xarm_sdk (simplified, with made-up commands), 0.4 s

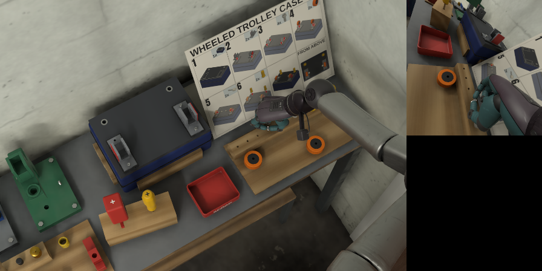R 606 -18 805, -1 0 -100, 33 94 -1, 0, tips 17 35 106, 19 56 108, 7 43 71, -10 41 62, -21 39 57. Base. Camera -82 262 2330, 42 -6 -91, -17 -99 -1
arm.set_servo_cartesian([605.6, -18.2, 805.1, -179.7, -0.2, 160.7])
arm.set_gripper_position(0)
arm.move_thumb(17.4, 34.9, 106.0)
arm.move_index(18.6, 55.9, 107.7)
arm.move_middle(6.5, 43.5, 70.5)
arm.move_ring(-9.6, 41.1, 62.2)
arm.move_little(-21.4, 39.4, 56.6)
base.move(0.0, 0.0, 0.0)

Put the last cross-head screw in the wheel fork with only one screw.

arm.set_servo_cartesian([606.4, 22.9, 859.9, -179.7, -0.2, 164.2])
arm.move_thumb(17.5, 36.3, 105.4)
arm.move_index(18.9, 55.5, 106.8)
arm.move_middle(6.4, 43.3, 70.9)
arm.move_ring(-9.7, 41.2, 62.0)
arm.move_little(-20.7, 39.4, 57.3)
base.move(0.0, 0.1, 0.0)
